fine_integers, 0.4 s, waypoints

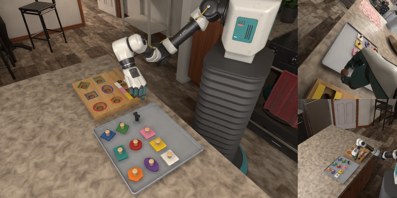R 487 -308 72, 0 0 -100, 46 89 0, 8, tips 15 30 124, 15 61 125, 7 45 63, -10 42 56, -22 42 51. Base. Camera 1086 105 662, -66 -40 -64, -51 86 -1
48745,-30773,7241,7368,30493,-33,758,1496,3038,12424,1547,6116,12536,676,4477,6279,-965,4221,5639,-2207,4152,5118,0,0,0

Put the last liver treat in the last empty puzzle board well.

44943,-36759,5339,3688,31119,-14,0,1604,4222,12092,1733,4951,12155,672,4486,6283,-976,4161,5680,-2156,4168,5162,-3,-1,4
